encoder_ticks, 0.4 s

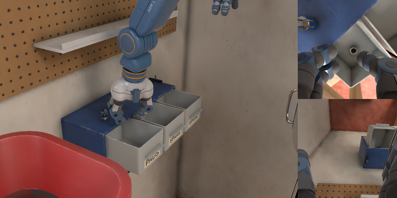R joints 12 31 21 105 -39 55 -58, 470 -169 1193, 0 0 -100, 0 100 0, 115, tips 0 -72 116, 15 70 117, -15 70 117. L joints 21 61 3 85 -33 23 57, 557 276 960, 19 -9 -98, -65 -76 -5, 27, tips 0 26 116, 15 -24 117, -15 -24 118. Torso joints 389. Camera 110 886 1357, 48 -76 -43, -84 -54 1
2180,2405,2289,3239,1610,2676,1389,115,0,-72,116,15,70,117,-15,70,117,2284,2737,2081,3011,1670,2304,2698,27,0,26,116,15,-24,117,-15,-24,118,389

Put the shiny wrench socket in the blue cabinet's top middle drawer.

2181,2404,2289,3239,1610,2676,1389,115,0,-72,116,15,70,117,-15,70,117,2247,2757,2073,2900,1679,2322,2717,27,0,26,116,15,-24,117,-15,-25,118,389
